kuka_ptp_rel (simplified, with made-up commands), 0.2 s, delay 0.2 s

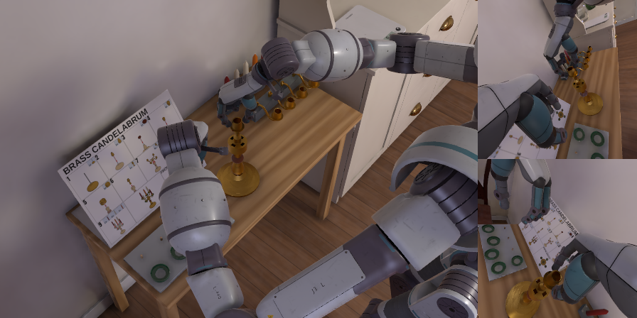R joints 65 23 -61 106 41 -78 30, 654 100 279, -1 0 -100, 79 61 -1, 17, tips 13 31 153, 32 81 155, 9 56 87. L joints 42 57 -26 112 77 -71 -15, 616 291 308, 0 -1 -100, -65 76 0, 44, tips 21 -26 153, 30 -90 154, 6 -90 154. Torso joints 549. Base. Camera -68 888 1485, 41 -45 -79, -75 -67 -1

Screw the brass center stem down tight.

R: GRIP(0.5)
R: SET_thumb({thumb_x 6.4, thumb_y 5.7, thumb_z 0.1})
R: SET_index({index_x -4.9, index_y -5.7, index_z -1.3})
L: GRIP(43.9)
